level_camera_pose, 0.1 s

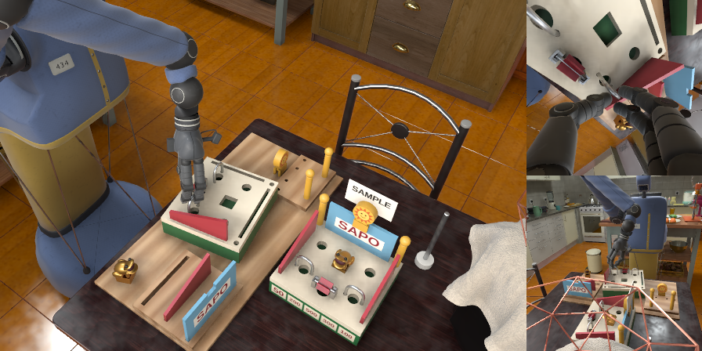R -152 988 832, -1 92 -39, 37 -36 -86, 5, tips 0 -15 176, 15 16 178, -15 9 176. Base. Camera 1139, 3 74 67, 100 -3 0
R462747458499592461537464414005t500500500i500500500m500500500 B500500500

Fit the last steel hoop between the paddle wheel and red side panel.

R462745458494593463539468414013t500497500i500502500m500505501
